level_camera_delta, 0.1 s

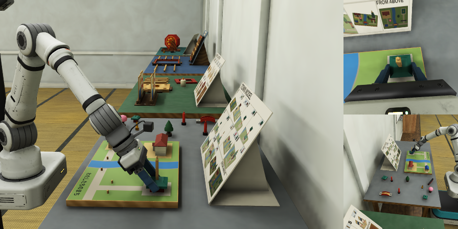R -46 451 883, 58 81 -2, -3 0 -100, 57. Base. Camera 495, 0 28 96, 100 0 0

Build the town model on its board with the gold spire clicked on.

R500500500500500500515
